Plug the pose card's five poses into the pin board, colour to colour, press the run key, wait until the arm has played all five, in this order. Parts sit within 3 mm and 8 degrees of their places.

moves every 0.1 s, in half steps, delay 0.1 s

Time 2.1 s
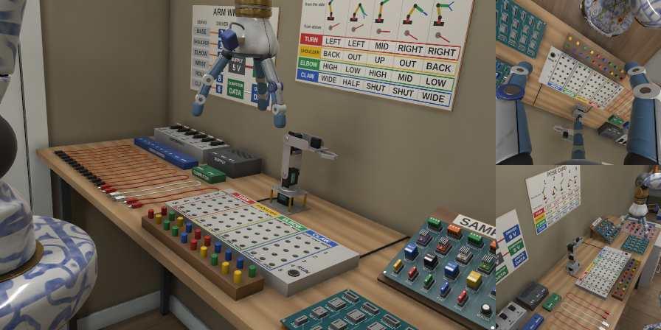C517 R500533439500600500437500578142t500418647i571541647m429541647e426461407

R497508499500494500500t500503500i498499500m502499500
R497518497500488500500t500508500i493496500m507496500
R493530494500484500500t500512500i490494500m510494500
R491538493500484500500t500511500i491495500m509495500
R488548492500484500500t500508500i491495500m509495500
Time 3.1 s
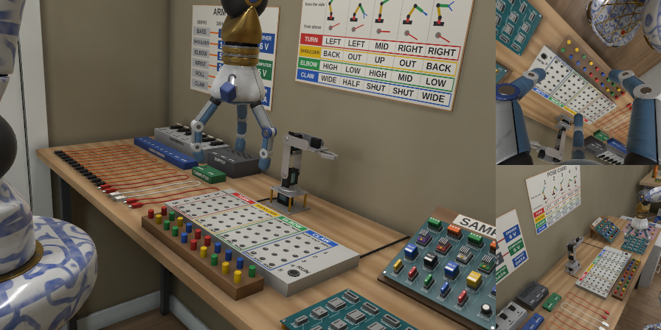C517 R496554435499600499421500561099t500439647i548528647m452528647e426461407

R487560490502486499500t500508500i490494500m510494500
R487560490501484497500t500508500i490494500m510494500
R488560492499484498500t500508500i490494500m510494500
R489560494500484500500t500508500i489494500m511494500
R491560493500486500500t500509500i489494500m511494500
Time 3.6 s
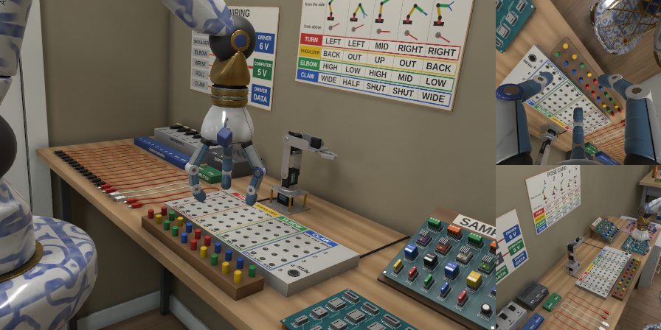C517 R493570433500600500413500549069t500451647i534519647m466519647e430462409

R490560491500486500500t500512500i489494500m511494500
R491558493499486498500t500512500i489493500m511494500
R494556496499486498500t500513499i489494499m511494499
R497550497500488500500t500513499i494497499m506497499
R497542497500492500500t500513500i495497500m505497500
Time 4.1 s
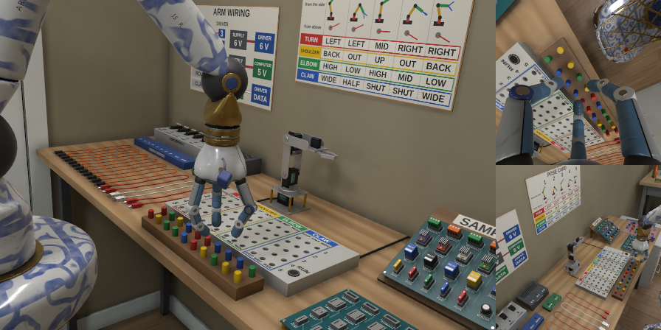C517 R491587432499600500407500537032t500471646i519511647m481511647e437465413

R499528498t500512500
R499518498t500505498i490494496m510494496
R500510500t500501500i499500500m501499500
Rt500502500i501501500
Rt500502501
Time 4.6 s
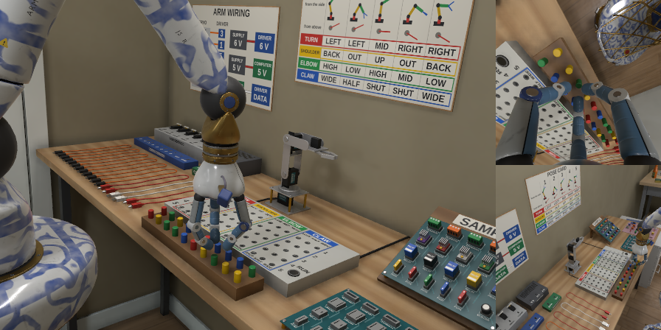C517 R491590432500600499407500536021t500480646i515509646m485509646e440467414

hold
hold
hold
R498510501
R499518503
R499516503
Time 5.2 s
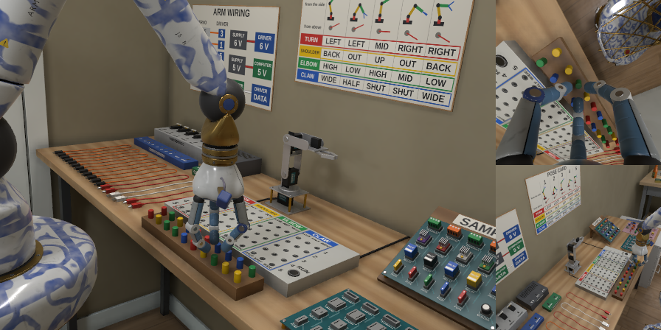C517 R490592432500600499407500536022t500481646i516510646m484509647e441467415

R499510503
hold
hold
hold
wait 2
R502512499t500505500i496498500m505497500
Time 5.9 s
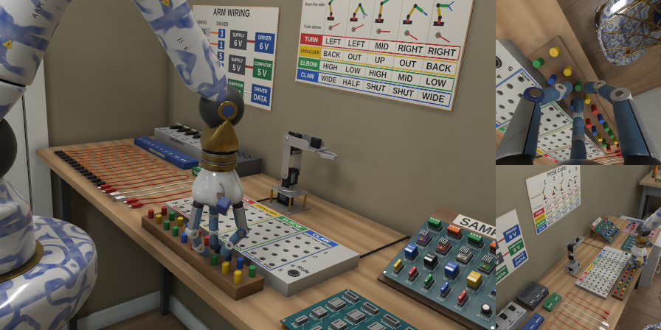C517 R490594432500600500407500536022t500481646i516510646m484509647e442468415

R503524497
R502522499t500505500i496497500m505497500
R500512500t500505500i496497500m505497499
Rt500505500i496497500m505497500
Rt500505500i498499500m501500500
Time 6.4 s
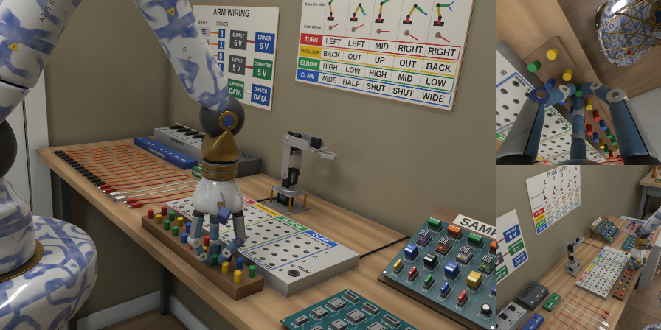C517 R490598432500600500407500536010t500488647i512507647m489506647e445470417

Rt500504498i494497497m506497497
R500498500t500508495i488493492m513493492
R500488500t500510494i485491491m515491490
R500472500t500508495i488493493m512493492
R500454500m511494493
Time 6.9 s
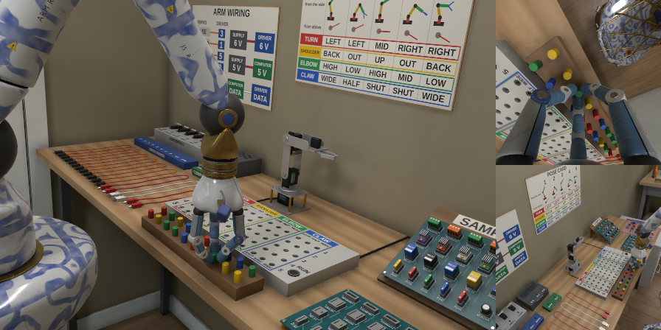C517 R490594432500600500407500536007t500489646i511506646m491505646e443468416

R503442503
R517452517m512494493
R532470533t500509495i486493492m514493492
R551486553t500508496i488494493m512494493e525518531
R562494566e538528543
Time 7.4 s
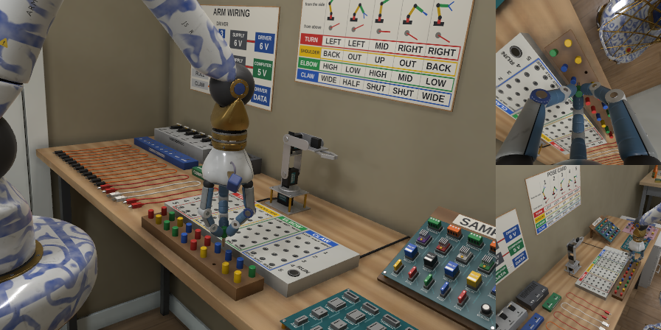C517 R499585440500600499407500536007t500489646i511506646m491505646e441468416

R567500572e545536544
R570502574t500509495i486493492m513493492e547540542
R570502574t500511495i485492491m515492491e547542542
R570502574t500511494i484491490m516492490e547546542
R569504572e546552540
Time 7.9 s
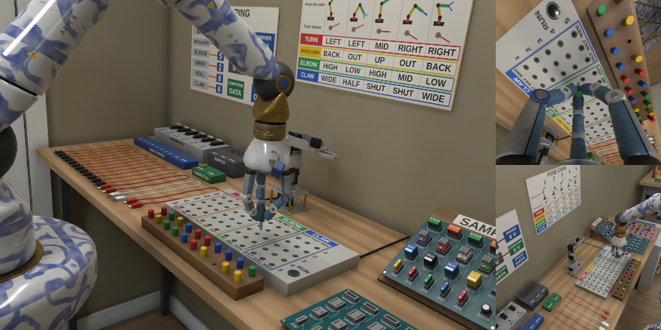C517 R517585459499600499407500537007t500489646i511506646m491505646e454479428

R566510569e543558539
R548528552
R530540533
R514530514
hold
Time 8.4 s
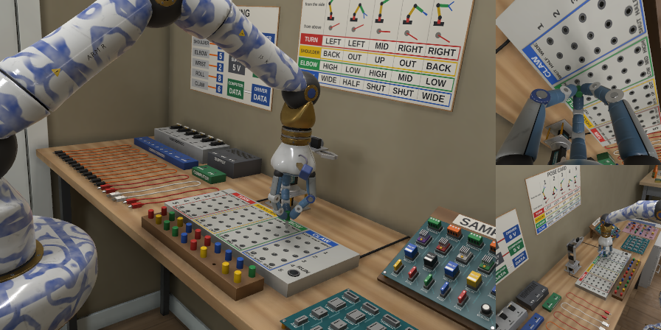C517 R527591469499600499407500537007t500489646i511506646m491505646e463491436

Rt500507497i488494493m511495494
R500500500502498499500
R500500500
hold
hold
hold
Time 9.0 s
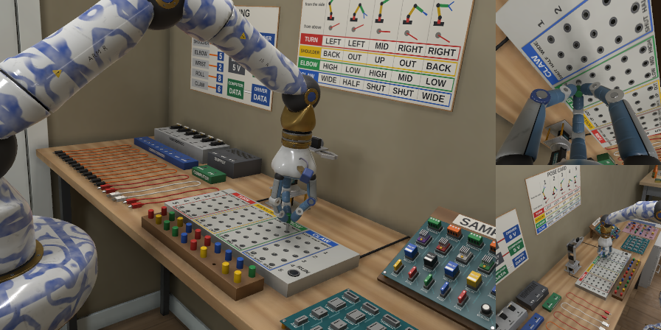C517 R527591468500600500407500536007t500489646i511506646m491505646e463491435

hold
R500502500
R500506500
R500510500
R499510498
R499510498
R500512500
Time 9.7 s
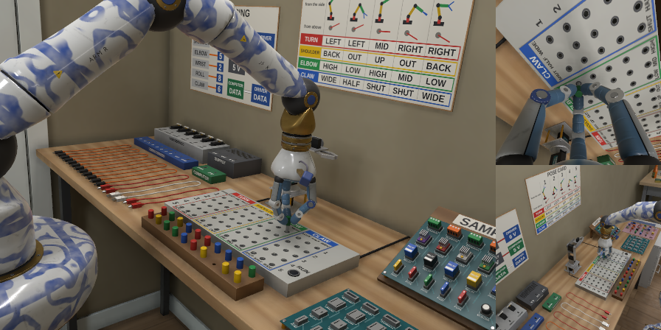C517 R526594468500600500407500536007t500489646i511506646m491505646e463492435

R500512500
R500510500
R500510500
R500512500
R500510500
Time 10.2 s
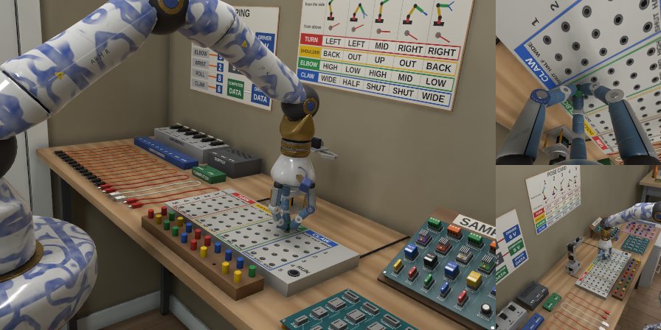C517 R527597469500600500407500536007t500489646i511506646m491505646e464493436

R498506501
hold
Rt500509495i487493492m512494493
Rt500510494i485492491m514493492
Rt500508496i489494494m510495494
R500502500t500502499i497498498m503498498
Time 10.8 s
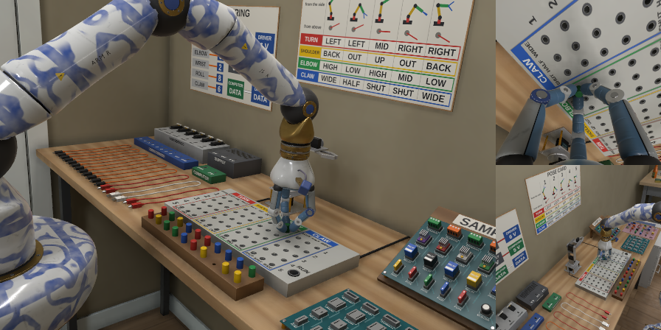C517 R526597469500600500407500536007t500489646i511506646m491505646e464493436

R500500500t500499500i501500500m499500500
Rt500498500i501501500m499501500
Rt500498500i501501500m498501500
R500500500t500497500i502501500m498501500
R500496500t500495500i504503500m495503500
R500486500
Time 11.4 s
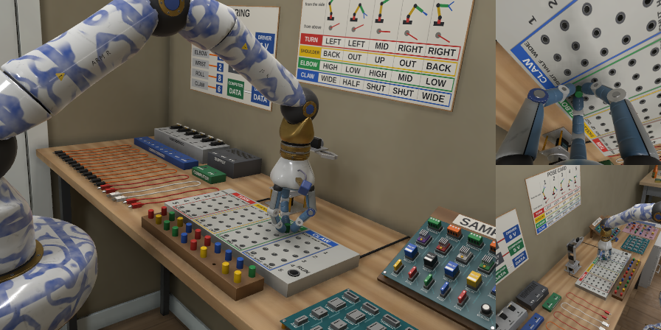C517 R526597469500600500407500536013t500485646i514507646m488507646e464493436

R499474496i502502500
R488466485
R473464470
R451476446
R435490429
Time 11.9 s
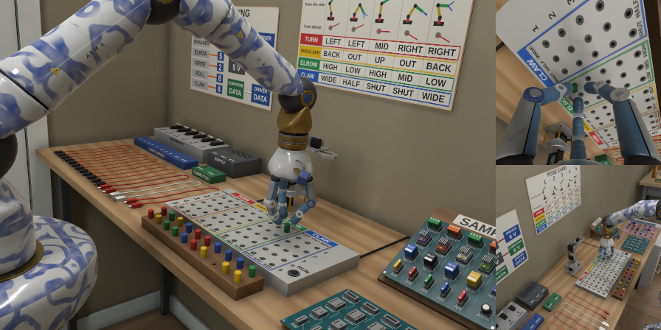C517 R523590464500600500407500536021t500482646i516510646m484509646e459485431

R427498419e450444461
R425500420
R425504420
R429508423
R446516439
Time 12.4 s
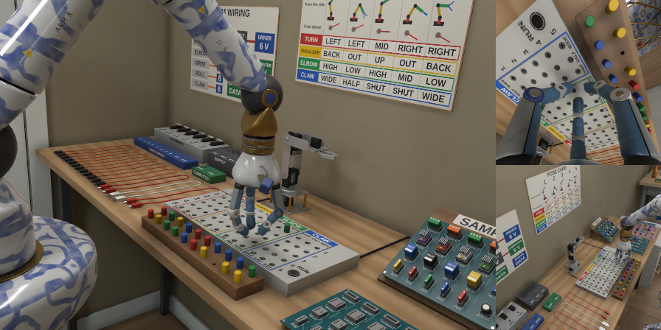C517 R503590444500600501407500536021t500482646i516510646m484509646e447472420

R466520462
R485514482
R494504496498502501500
hold
R500500500
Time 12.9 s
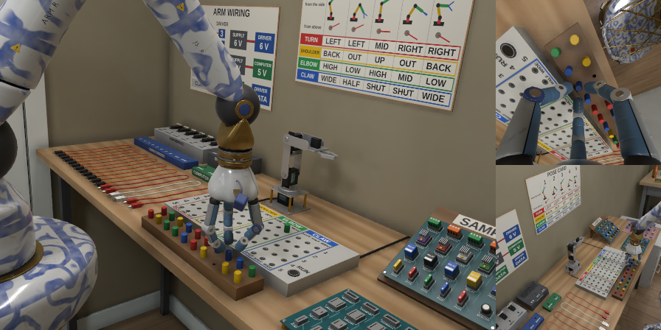C517 R497593437500600500407500536021t500482646i516510646m484509646e445470418

R502504499t500502500i498498500m503499500
R500514500t500504500i496498500m504498500
R500524500i496498500
R500520500t500504500i496498500m504498500
R500512500t500504501i496497500m504498500
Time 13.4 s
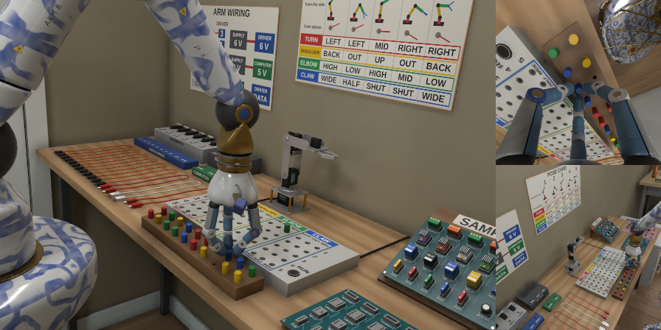C517 R497597437500600500407500536013t500486646i513508646m488507646e448472419

Ri496497500m504498500
Rt500500501i500499500m501500500
Rt500504497i493496496m506496496
R500498500t500509494i487493492m512493492
R500486500t500513492i483491489m516491489
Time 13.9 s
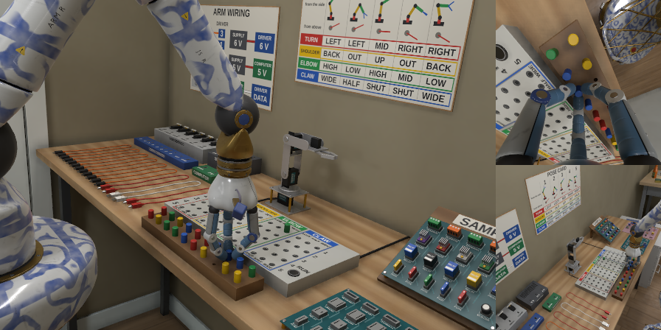C517 R497598437500600500407500536009t500487647i511506647m490506646e448472420

R500470500t500512494i484491490m515492491
R500452500
R505442502
R520452507
R542470514
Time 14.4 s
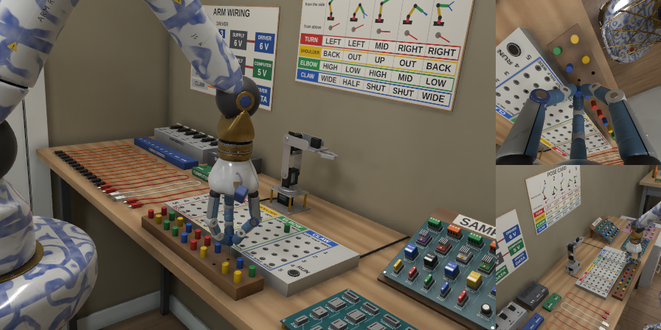C517 R497587437500600500407500536007t500488646i510506646m491505646e443468416

R564488522
R577498528
R583500532e551538532
R585500531
R585500531
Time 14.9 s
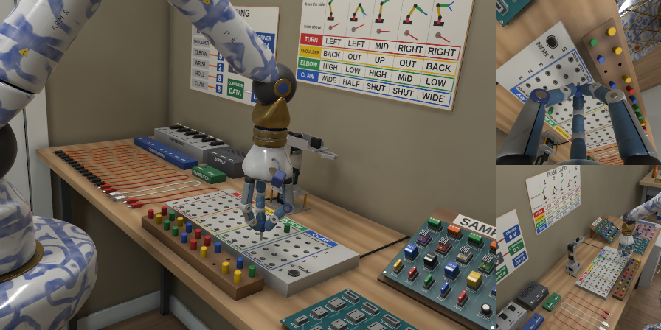C517 R516585444499600499407500536007t500488646i510506646m491505646e454477422

R584502529
R584506529
R577512528501498497500
R557528520
R535538512
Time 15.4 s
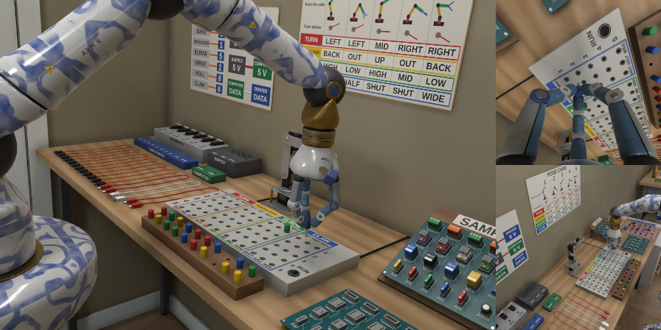C517 R538588451499600499407500536007t500488646i510506646m491505646e468491427

R515528505
hold
R500500500
hold
R500500500
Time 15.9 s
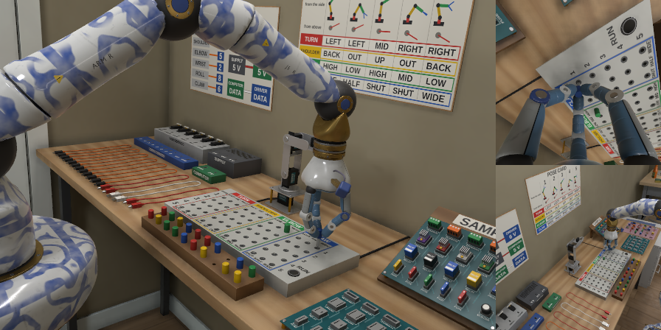C517 R540591452500600500407500536007t500488646i510506646m491505646e470494428

R498502501
R498504501
R500508500
R500510500
R500510500t500511494i485491491m513492492
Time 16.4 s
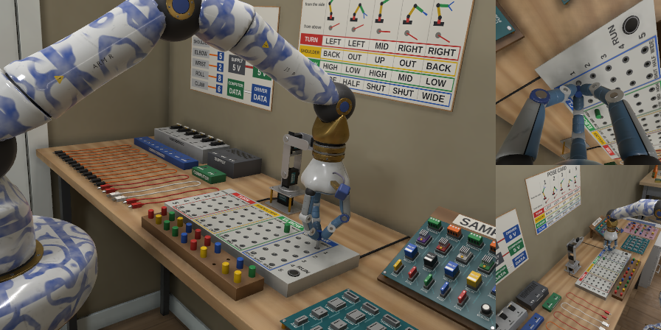C517 R540593452500600500407500536007t500488646i510506646m491505646e471495428

R499510498
R499512498
R500512500
R500512500
R500512500
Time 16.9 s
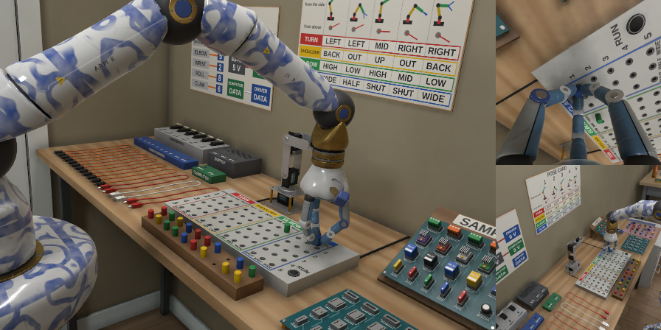C517 R540596452500600500407500536007t500488646i510506646m491505646e471496428

R500512500
hold
R500502500
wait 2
Rt500508496i490494494m509495495
R500500500t500502499i498498499m502499499
Rt500499500i501500500m499500500
Rt500499500i501501500m499501500
R500498500t500498500i501501500m498501500
R500496500t500498500i502501500m498501500
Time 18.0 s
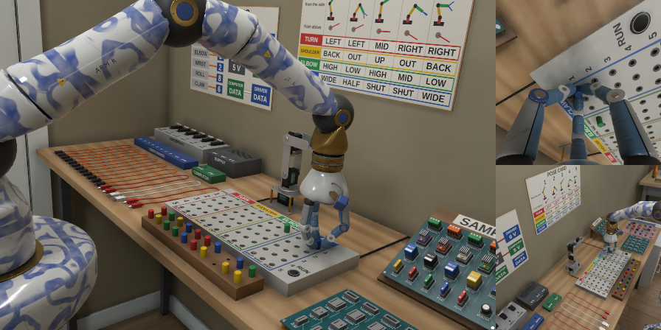C517 R540597452500600500407500536011t500486646i512507646m489506646e472497428

R500488500t500496500i503502500m497502500
R497476499t500497500m497502500
R487466490t500497500i503501500m497502500
R473464476i502501500
R453476458e461448483
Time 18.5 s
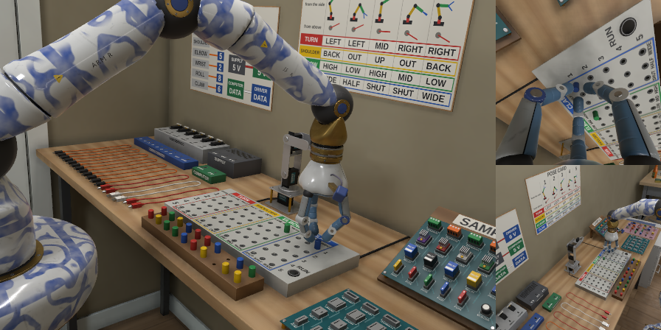C517 R537591450500600500407500536020t500482646i516509646m485509646e468491426

R434490442m499501500
R425498435t500499501m499501501
R424498431
R424498431
R422500432499502503500
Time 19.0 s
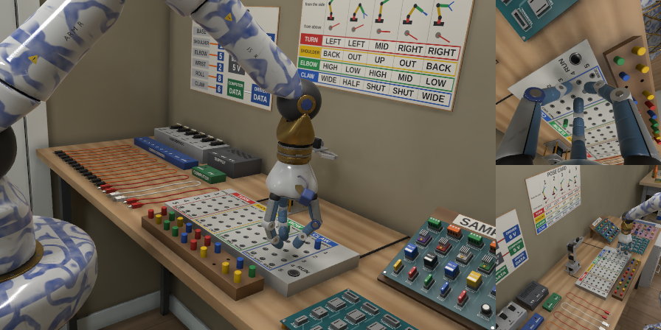C517 R518590433501600500407501536022t500481647i516509646m484510647e456476418

R422504434
R428508436
R444516449
R463520467
R482514486
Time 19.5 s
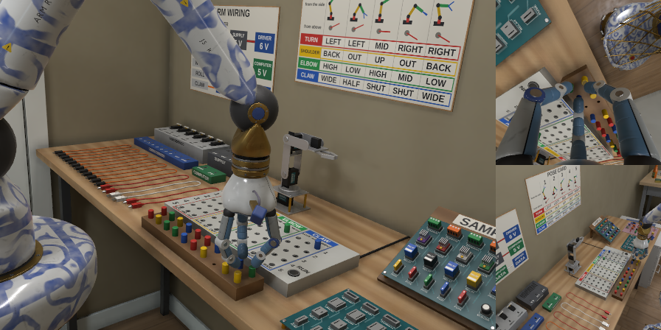C517 R502593420500600500407500536022t500481647i516509646m484510647e448470411

R493504494
R499500498
hold
hold
hold
R501500502
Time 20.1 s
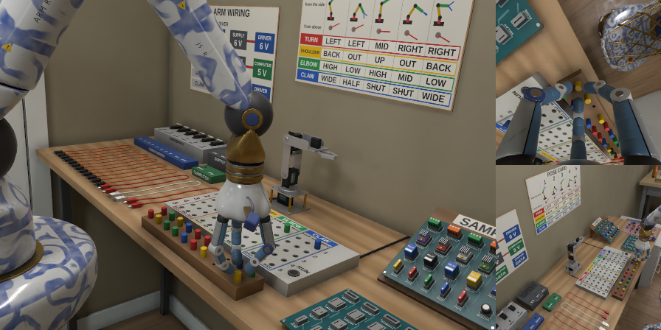C517 R501593419500600500407500536022t500481647i516509646m484510647e448470410

hold
hold
hold
R500512500t500506500i496498501m505497500
R500524500
R499522498t500506500i496498500m505497500
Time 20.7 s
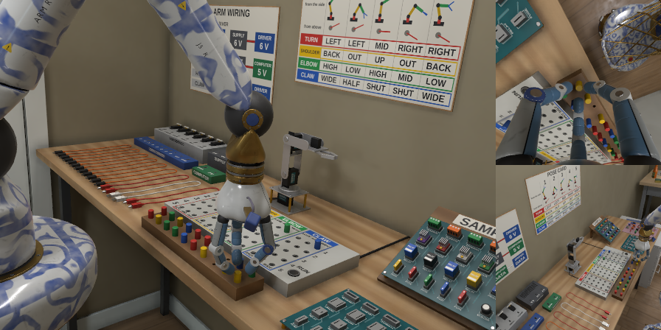C517 R501595419500600500407500536018t500484647i515509647m485509647e450471411

R499512498t500506499i494497499m505497499
Rt500506499i494497499m505497499
R500502500t500501499i499499499m501499499
Rt500505497i493496496m507496496
R500500500t500510495i487492492m513492492
R500488500t500513493i483490489m517490489
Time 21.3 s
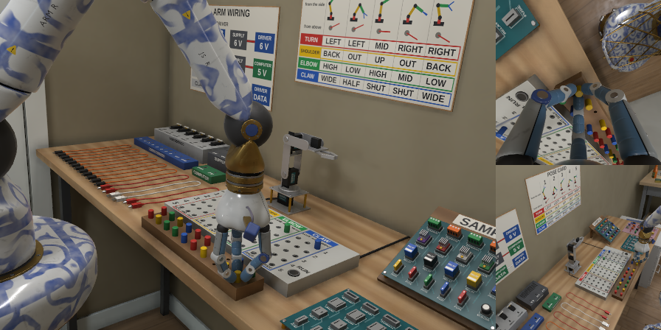C517 R501598419500600500407500536009t500489646i511507647m490506646e451471411

R500470500m516491490e479488502
R500452500
R500444504
R501452525
R502468549
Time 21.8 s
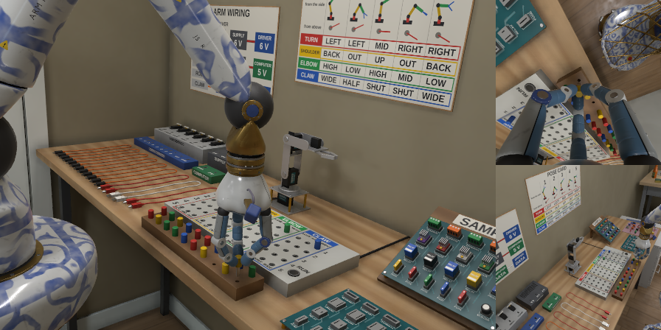C517 R501587421500600500407500536007t500490646i511506646m490506646e444467410

R503486578
R504496597
R503500606
R505500606
R503500606
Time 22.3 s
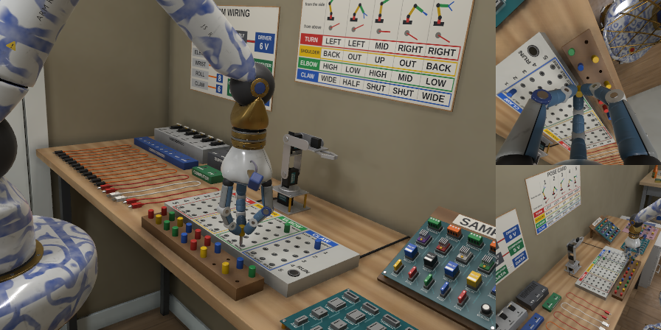C517 R503585445500600499407500536007t500490646i511506646m490506646e445470420

R503500606
R503500606
R503500606
R503500606
R505500606e507538555
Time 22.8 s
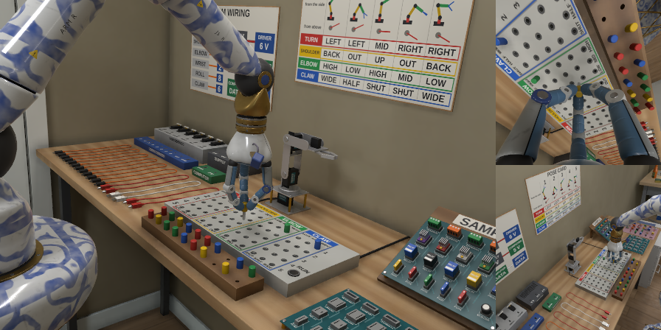C517 R504585470500600499407500536007t500490646i511506646m490506646e449478433

R505504606e507544557
R503512600e511548556
R501528575
R502540544
R501528519
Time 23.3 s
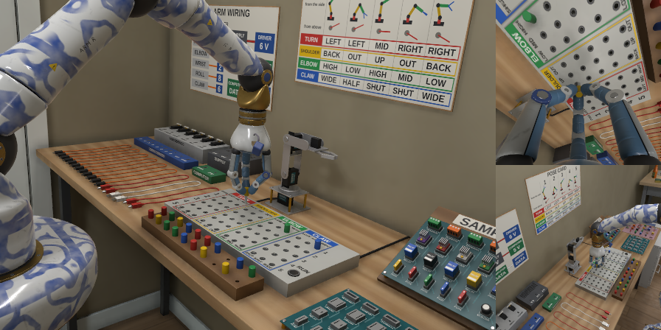C517 R505590495500600499407500537007t500490646i511506646m490506646e452490446

hold
R500500500
hold
hold
R502502499
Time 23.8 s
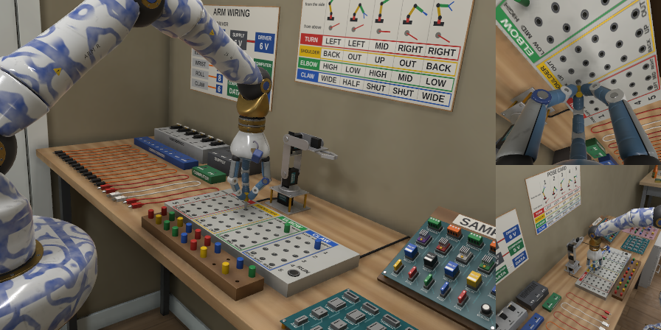C517 R505591495500600500407500537007t500490646i511506646m490506646e452491447

R502504499
R500508500
R500510500i484490490m516493491
R500510500
R500510500
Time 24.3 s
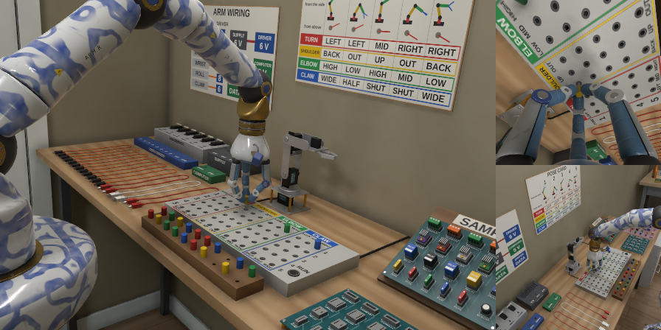C517 R505593495500600500407500537007t500490646i511506646m491506646e453492447

R500512500
R500512500
R500512500
R500510500
R500510500
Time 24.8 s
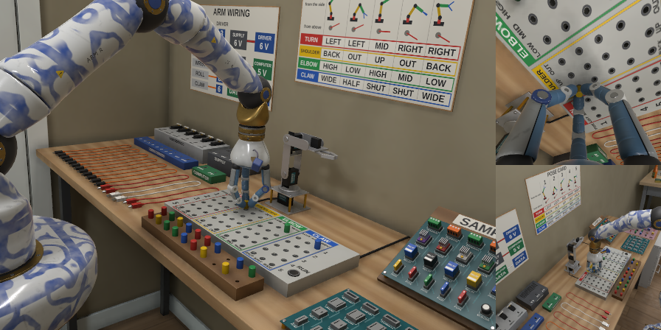C517 R505596495500600500407500537007t500490646i511506646m491506646e454493448

R500508500
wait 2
Rt500508496i488493493m511494494
R500502500t500502499i496498498m503498498
Rt500499500i501500500m499500500
Rt500499500i501501500m499501500
R500502500t500498500i501501500m499501500
R500498500t500498500i502501500m498501500
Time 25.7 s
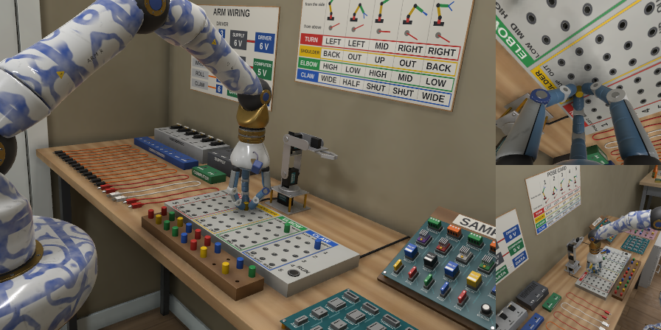C517 R505597496500600500407500537011t500488646i513508647m489507646e454493448

R500488500t500494500i504502500m495503500
R497476499i504502500
R483466494i502501500
R465464488t500498500
R436474478
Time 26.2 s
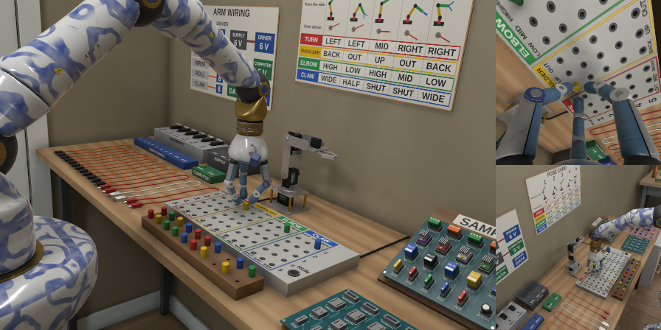C517 R502591494500600500407500537021t500482646i516509647m484510646e450488446

R410490469
R398498465
R398500465
R398498465e442458473
R396500466e442462473
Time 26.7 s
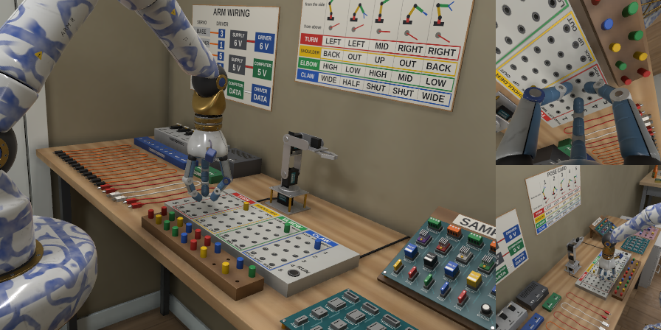C517 R474590485501600500407501536022t500481646i516509647m484510646e436475438

R396502466e449466473
R403508465e456472474
R424516472
R450520481
R476514492
